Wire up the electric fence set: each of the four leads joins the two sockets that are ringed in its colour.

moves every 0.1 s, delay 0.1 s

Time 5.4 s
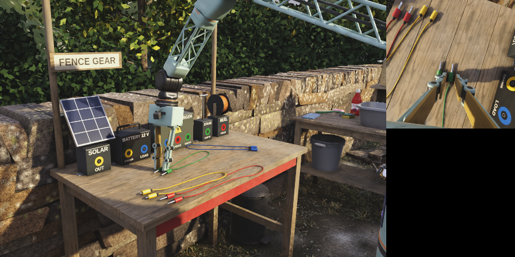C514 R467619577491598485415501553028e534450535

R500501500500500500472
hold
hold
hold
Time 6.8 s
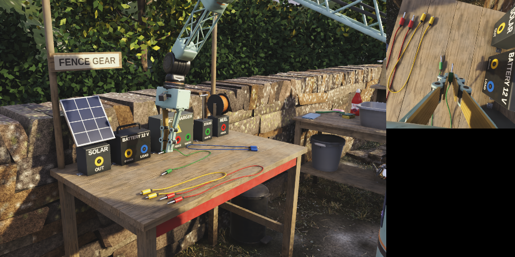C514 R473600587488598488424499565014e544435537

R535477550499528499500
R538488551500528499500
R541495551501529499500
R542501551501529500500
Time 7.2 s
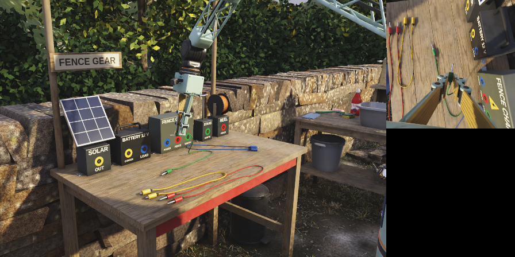C514 R488589606484598491455501589014e557429544

R542506551501529500500
R542510550501529499500
R542512550502529499500
R543511550502529499500
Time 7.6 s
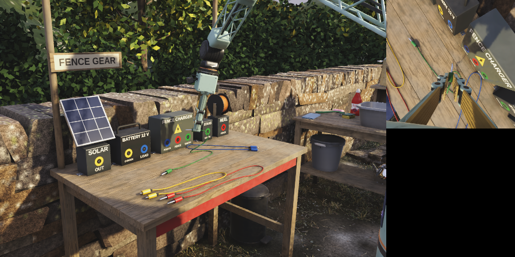C514 R505591627482598497495502600014e569431554

R542512550502529499500
R543513549502529499500
R542513550502529499500
R539513549502528499500
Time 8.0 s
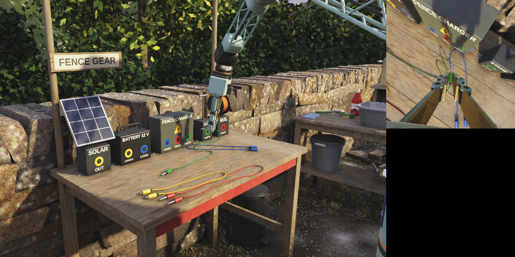C514 R523596647483598505536502593014e579437563

R533517549502526499500
R515524545502519499500
R497527538502511499500
R485523528503505499500
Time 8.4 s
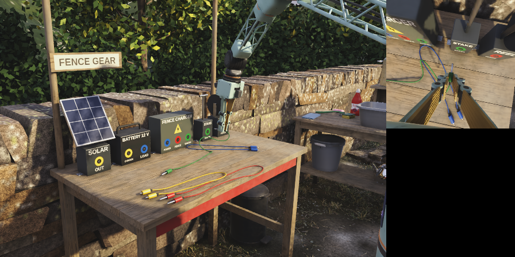C514 R536602667486599509566502575014e586448572

R482513519
R487503510
hold
hold
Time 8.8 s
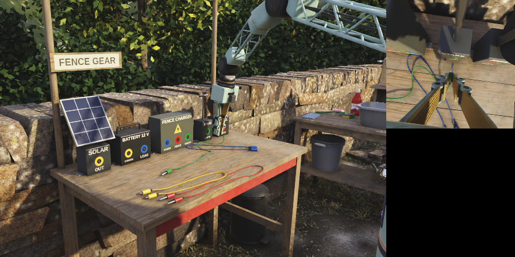C514 R531608676488599511569500572014e583461576

hold
hold
hold
R494500504
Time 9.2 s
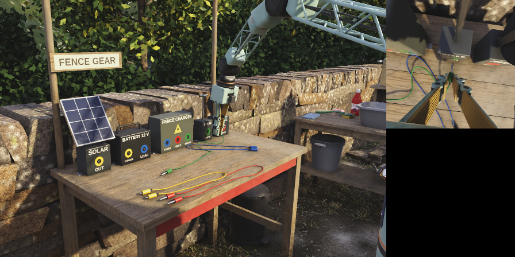C514 R531609676487598513569500572014e582460575

R489501508
R488501509
R491501508500500500500
R491499509
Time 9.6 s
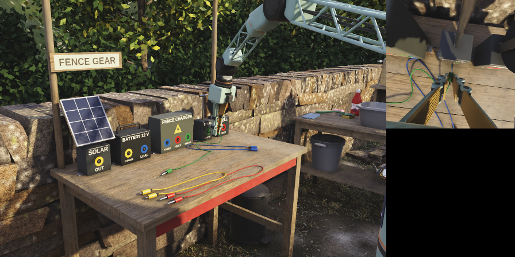C514 R528609678488599512569500572014e581465576

R488501511
R487501511
R487501512
R487501512
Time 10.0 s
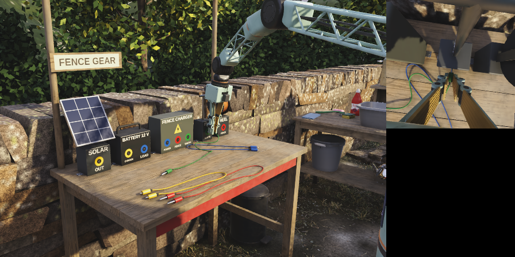C514 R524608681488599511569500572014e579472577

R489501511
R492501508
hold
hold
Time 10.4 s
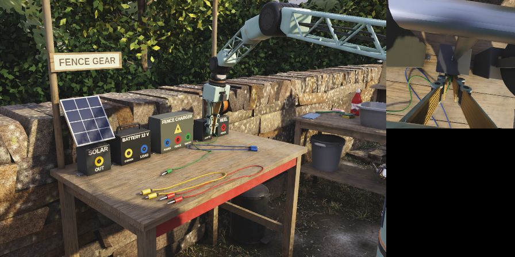C514 R522609683489599510569500572014e578477578

R498500503
R502500499
R502500498
hold
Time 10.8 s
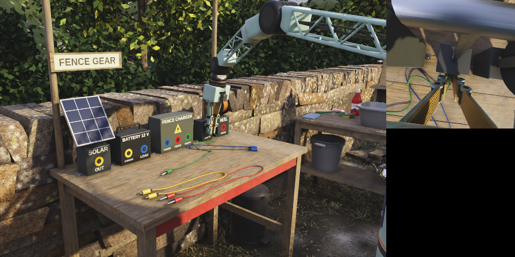C514 R522609683488599512569500572014e578474577

hold
R501500499499500500514
hold
R501500499500499500500
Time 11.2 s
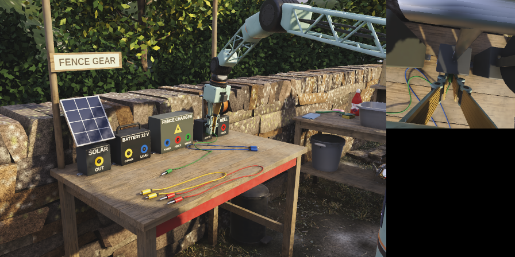C514 R522609683488598512569500572014e578473577

hold
hold
hold
R501498499
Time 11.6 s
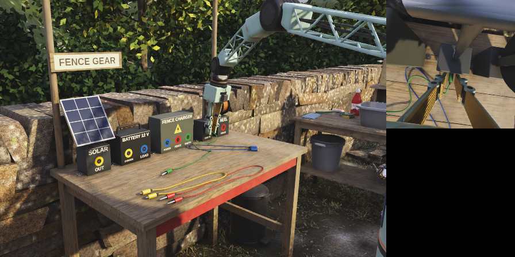C514 R523609683487598512569500573028e579473577

R505488495
R508477489500499500500
R506470474500493500500
R498472460500485500500
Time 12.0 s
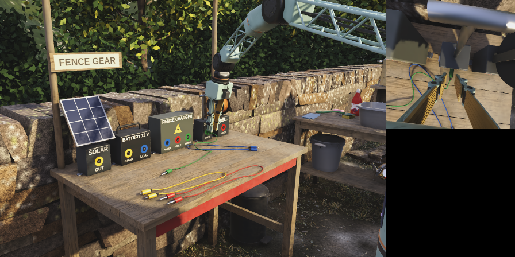C514 R525603680487598513568500573028e580466576

R486484447499478499500
R477496442498473499500
R471505440498470499500
R470505439498469499500
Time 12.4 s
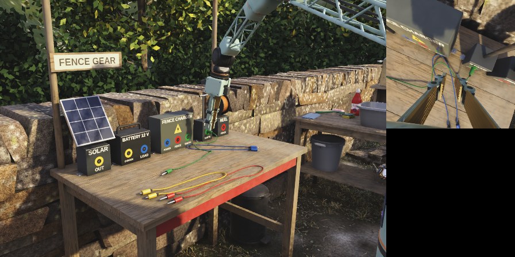C514 R518598659484598509541499591028e578446567

R470504439498469499500
R470505440498470499500
R471505440498470499500
R471504439498470500500
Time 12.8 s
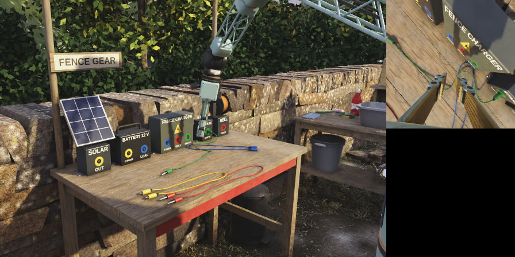C514 R506599635483598502500498600028e569439559

R471505439497470500500
R471505440497469500500
R471504440498469500500
R471505440498470499500
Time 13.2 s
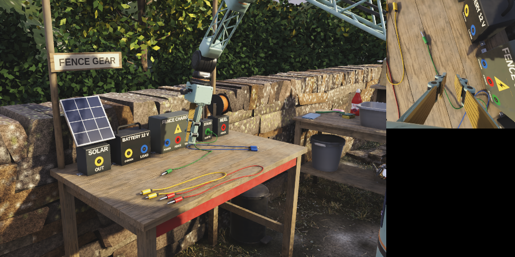C514 R495601610484599494458498591028e560434550

R471506440498470499500
R471507440498471500500
R473510444498476500500
R475512449499481500500
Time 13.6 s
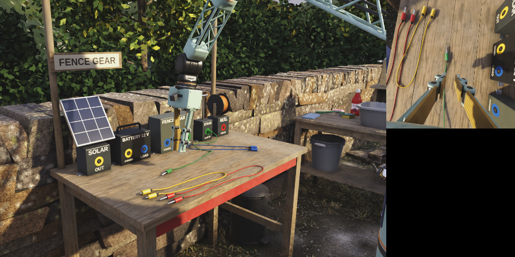C514 R483603586489599488425499566028e549433539

R482515461499488500500
R489513474
R495508489498499501500
R498503497
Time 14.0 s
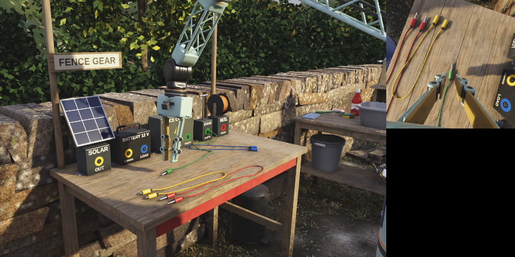C514 R476608571491599487416500555028e540434531

hold
hold
R499512500500499500500
R499524501500497500500
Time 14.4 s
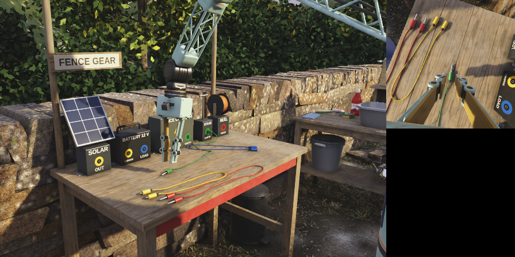C514 R475609571490599486416500554028e540435532

R499529501
R500522501
R501511500
hold
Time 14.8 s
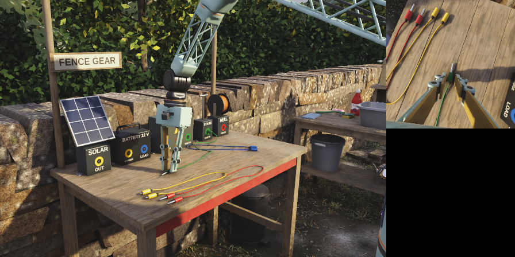C514 R475619571491598485415500552028e537443534

hold
R500501500500500500472
hold
hold
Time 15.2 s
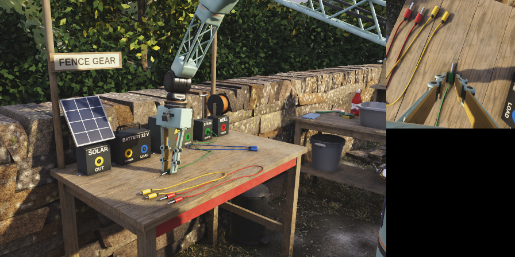C514 R475619571491598485415500552026e537443534

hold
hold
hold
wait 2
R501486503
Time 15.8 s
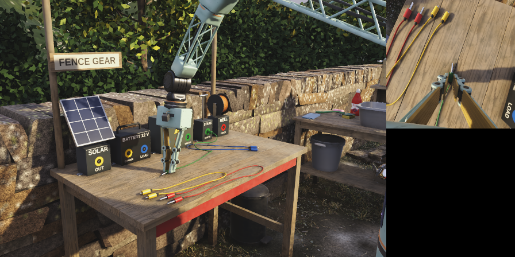C514 R475619571491598485415500552014e537443534

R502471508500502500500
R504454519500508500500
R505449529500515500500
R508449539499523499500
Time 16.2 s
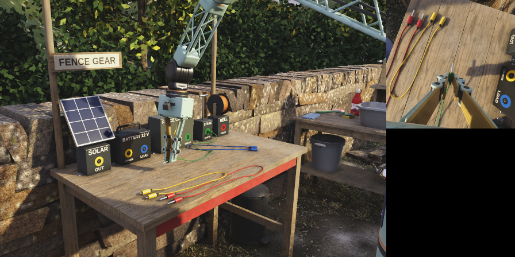C514 R476606577489599487419499559015e541436534

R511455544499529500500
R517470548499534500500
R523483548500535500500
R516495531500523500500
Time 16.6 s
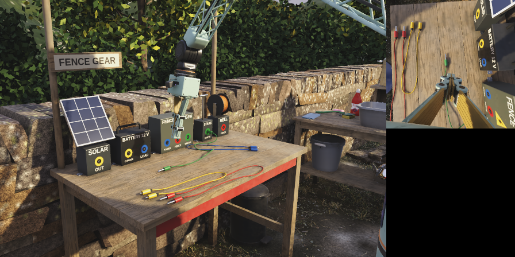C514 R483590594485598491450500587000e552426537

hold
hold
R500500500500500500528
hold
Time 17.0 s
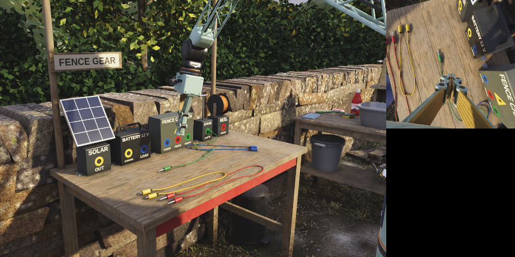C514 R485589600483598493463500593000e556426540

hold
hold
hold
hold
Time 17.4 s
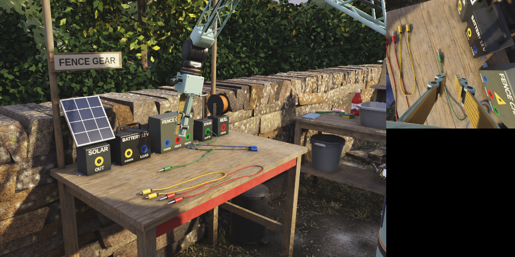C514 R486589600483598492463501593028e556426541

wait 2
R495507492500494500500
R490516483500487500500
R484526473501480499500
R482530467501477499500
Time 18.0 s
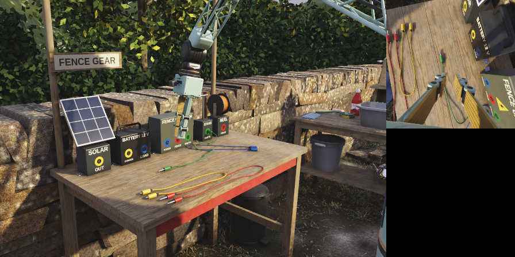C514 R484592597484598491456501590028e554428540

R481532464501479500500
R481530467501484500500
R486523474500490500500
R489516482
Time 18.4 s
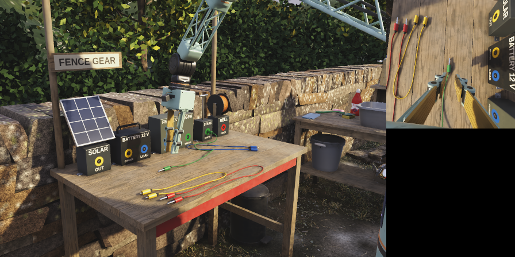C514 R476605584488599488432500573028e544435536

R496508492500499501500
R499503497
hold
hold
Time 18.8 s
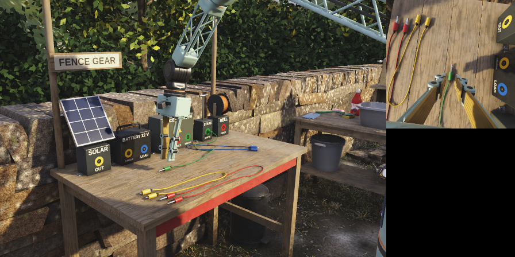C514 R473609579488599488429500570028e540438534

R500512500499499500500
R500523500500497500500
R500528500500497500500
R500521500
